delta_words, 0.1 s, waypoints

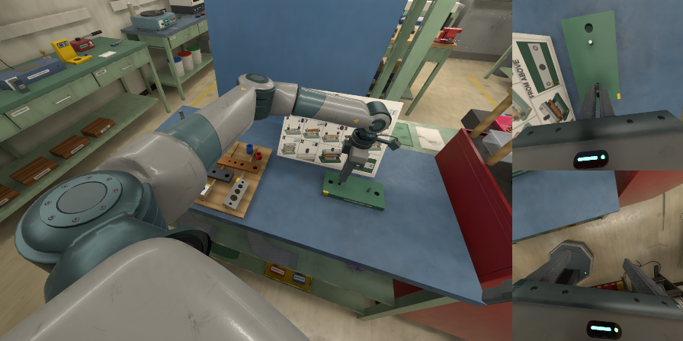R 466 409 16, 0 100 0, 74 0 -67, 128. L 327 573 473, 0 100 0, -34 0 -94, 9. Base. Head 42 48. Camera 642, 0 75 66, 100 0 0

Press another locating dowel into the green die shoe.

R left 1 away 1 tipaway 0 L away 1 tipaway 0 close 9 B500500500
